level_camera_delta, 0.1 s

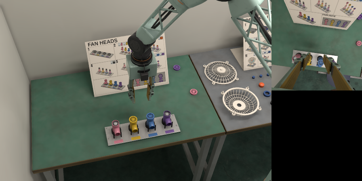R 11 1163 981, -1 100 0, 98 1 22, 63. Base. Camera 2144, -1 75 66, 100 1 0

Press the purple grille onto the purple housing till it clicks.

R530472553500500499500 B500500500
